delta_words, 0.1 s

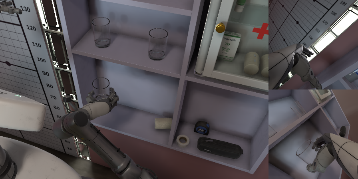R -127 736 727, -4 26 96, 100 0 4, 59, tips 12 13 134, 25 87 135, 6 88 135, -11 87 131. L -393 378 783, 83 18 52, 54 -2 -84, 104, tips 9 10 133, 25 -112 135, 7 -113 135, -11 -113 131. Camera 1048, 1 70 71, 100 -1 0

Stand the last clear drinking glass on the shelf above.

R right 16 up 54 near 15 cw 3 close 15t501523497i499488499m500493499r500497500 L right 0 tipaway 0
